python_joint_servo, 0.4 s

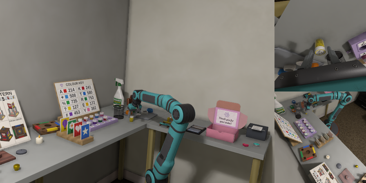R joints 11 -26 120 0 61 0, 479 -81 991, 40 -8 -91, 19 98 0, 46. Camera -1062 1256 1609, 73 -65 -19, -66 -75 7
arm.servo_j([0.191, -0.448, 2.102, 0.000, 1.063, 0.001])
arm.gripper.move(0.046)

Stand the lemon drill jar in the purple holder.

arm.servo_j([0.190, -0.448, 2.101, -0.001, 1.064, 0.002])
arm.gripper.move(0.025)
